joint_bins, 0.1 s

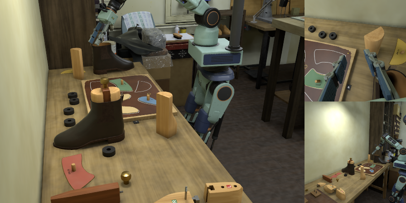R joints -15 49 -61 98 90 73 67, 634 -118 226, 52 37 -77, 58 -82 0, 48. Torso joints 435. Base. Camera 566 1646 658, -13 -90 -42, -99 14 0

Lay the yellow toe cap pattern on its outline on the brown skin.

136 133 129 113 128 127 139 88 128 128 128 128
